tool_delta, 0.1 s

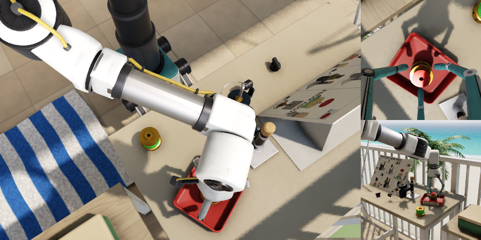R 50 749 108, 0 100 0, 44 0 90, 70, tips 0 -41 199, 36 21 200, -36 21 200. Camera 796, -4 93 37, 100 4 0

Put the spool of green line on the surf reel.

R502500469500500500499t500501500i500500500m500500500
